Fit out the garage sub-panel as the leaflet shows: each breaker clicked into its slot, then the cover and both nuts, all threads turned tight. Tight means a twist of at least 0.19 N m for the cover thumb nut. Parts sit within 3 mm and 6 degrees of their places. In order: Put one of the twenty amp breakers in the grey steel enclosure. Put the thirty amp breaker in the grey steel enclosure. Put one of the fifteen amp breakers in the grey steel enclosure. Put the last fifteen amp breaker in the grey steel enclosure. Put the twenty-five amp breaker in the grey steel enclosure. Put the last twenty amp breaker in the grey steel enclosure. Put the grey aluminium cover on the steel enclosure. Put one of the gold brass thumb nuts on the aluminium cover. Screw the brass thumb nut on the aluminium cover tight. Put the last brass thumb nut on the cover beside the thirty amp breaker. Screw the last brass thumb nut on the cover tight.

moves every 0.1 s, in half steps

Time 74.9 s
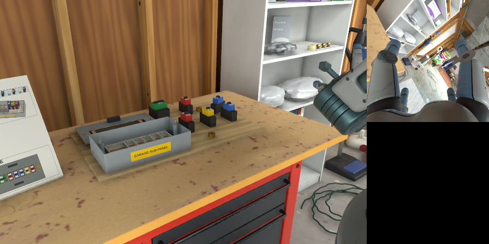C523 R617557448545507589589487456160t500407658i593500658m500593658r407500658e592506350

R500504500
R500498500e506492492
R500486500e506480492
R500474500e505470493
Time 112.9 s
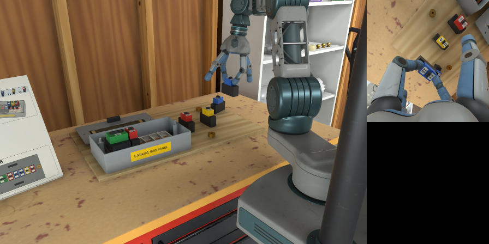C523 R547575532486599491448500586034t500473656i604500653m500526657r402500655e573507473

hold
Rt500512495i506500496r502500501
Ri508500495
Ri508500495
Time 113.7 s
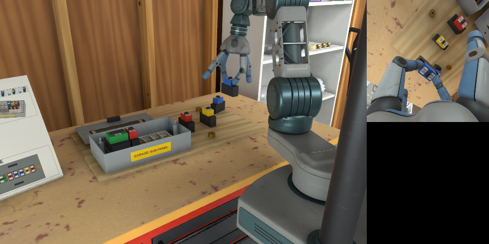C523 R546575532485599491448500586034t500473656i615500645m500526657r404500656e573507473

hold
hold
hold
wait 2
R500508496
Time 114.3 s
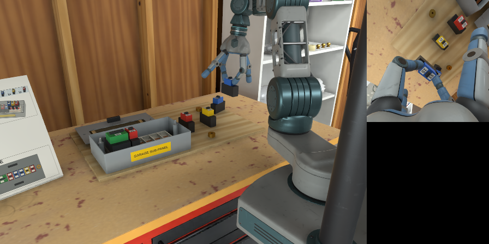C523 R546575532485599491448500586034t500473656i620500642m500526657r404500656e573507473

R500510496
hold
hold
R501504498
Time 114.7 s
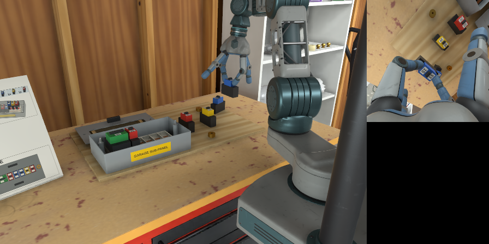C523 R546576532485599491448500586034t500473656i620500642m500526657r404500656e573507472

R499504497
R492504490
R479506480
R459506464
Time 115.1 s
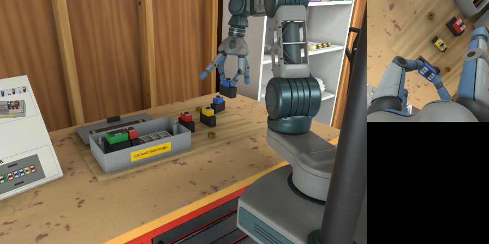C523 R543576529485599491448500586034t500473656i620500642m500526657r404500656e572506470

R440504448
R426502437
R420502431
R418504430
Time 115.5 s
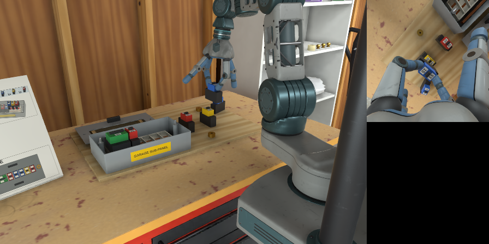C523 R528576516485599492448500586034t500473656i620500642m500526657r404500656e565502460

R418504430
R418502430
R418502430
R417502432
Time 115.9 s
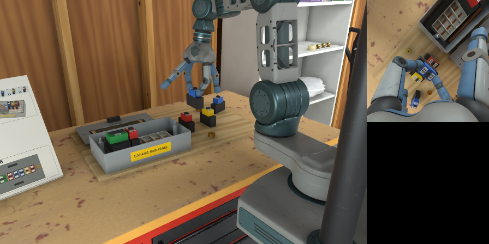C523 R510576501486599492449500586034t500473656i620500642m500526657r404500656e559501450

R419502433
R417502432
R418502430
R418502430
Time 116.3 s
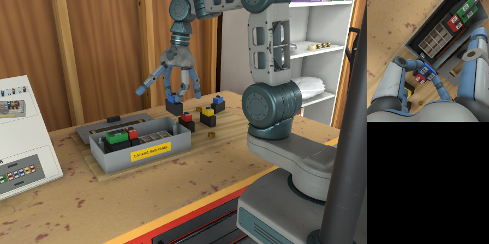C523 R493576486486599491448500586034t500473656i620500642m500526657r404500656e552500444

R419502433
R419502433
R419502433
R430506442
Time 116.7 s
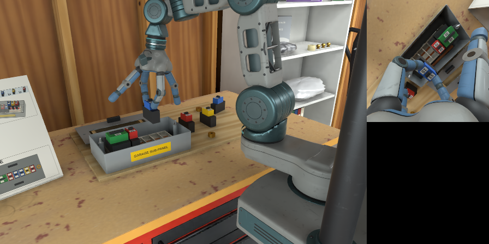C523 R475576472486599491448500586034t500473656i620500642m500526657r404500656e544501439

R446510454
R468522472
R485536486
R494550494
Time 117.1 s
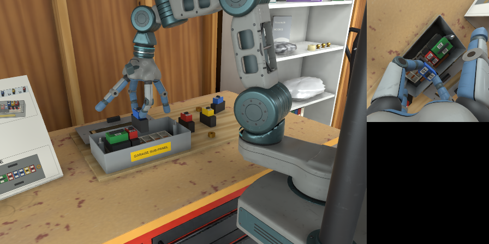C523 R469582466486599491448500586034t500473656i620500642m500526657r404500656e539501438

R498556499
R502546501
R502530501
R502514501
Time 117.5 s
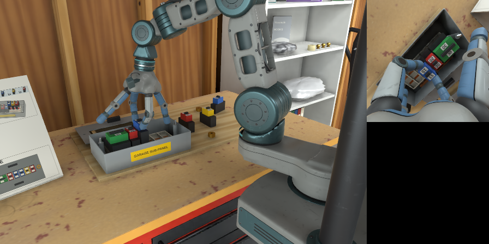C523 R469590466486599491448500586034t500473656i620500642m500526657r404500656e537502439

hold
hold
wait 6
R500500500
R501498503
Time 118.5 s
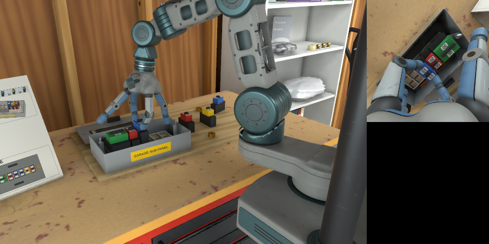C523 R469590466485599491448500586034t500473656i620500642m500526657r404500656e537502439

hold
hold
R501502498
hold
hold
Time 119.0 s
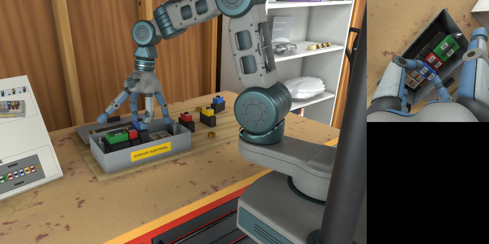C523 R469590467485599491448500586034t500473656i620500642m500526657r404500656e537502439

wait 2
R500510500
R498518499
R498526499
R500530500
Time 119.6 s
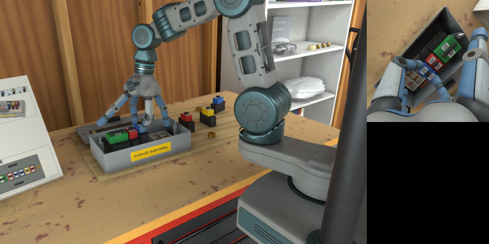C523 R469593467485599491448500586034t500473656i620500642m500526657r404500656e536502439

R502528501
R500522500
hold
hold
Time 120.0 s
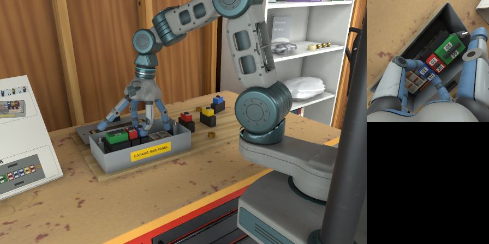C523 R469595467485599492448499586034t500473656i620500642m500525657r404500656e535503440

hold
R500510500
R500500500
R501492498
R501492498
